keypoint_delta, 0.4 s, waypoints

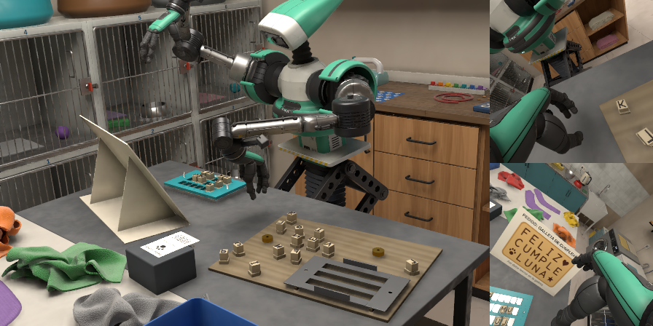R -255 242 1794, 0 100 0, -83 0 -56, 96, tips 15 -12 123, 21 106 124, 4 106 125, -13 107 122, -28 104 102. L -2 580 1495, 8 100 -2, -48 2 -88, 32, tips 15 -23 124, 24 -70 126, 6 -70 125, -10 -40 66, -21 -39 59. Base. Camera 667, -2 32 95, 100 6 0

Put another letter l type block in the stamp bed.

R500500500 L565520395484500503478503506t500500500i500500500m499499500r500500500l500500500 B500500500
